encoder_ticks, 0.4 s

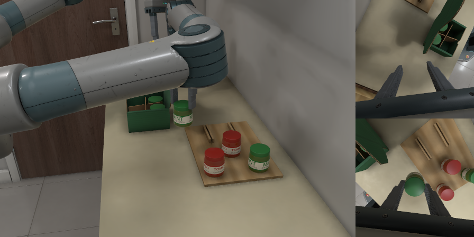R joints 101 25 -93 98 99 -90 47, 606 -83 996, 0 -1 -100, 43 -90 1, 54. L joints 106 34 -103 54 -63 94 -55, 742 318 1054, -8 -23 -97, -96 -25 14, 66. Torso joints 663. Base. Camera 143 -930 1455, 41 78 -47, 88 -47 -2
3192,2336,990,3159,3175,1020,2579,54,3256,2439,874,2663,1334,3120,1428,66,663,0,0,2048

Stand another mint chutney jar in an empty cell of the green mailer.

3210,2182,1002,3146,3203,1032,2718,44,3255,2439,874,2664,1334,3119,1428,66,664,0,0,2048
